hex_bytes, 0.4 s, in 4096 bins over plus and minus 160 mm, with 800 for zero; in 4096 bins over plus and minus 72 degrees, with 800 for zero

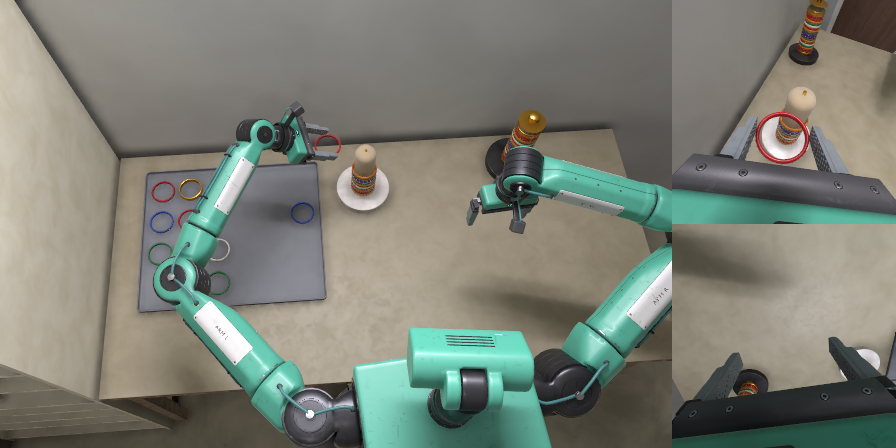R 358 1210 566, 0 100 0, -99 0 -15, 110. L -24 1271 795, 78 58 24, 30 0 -95, 67. Base. Camera 2281, 0 91 41, 100 0 0

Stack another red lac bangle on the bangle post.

7FF7FB801800800800000A3893BAF47B480782C7DF800800800
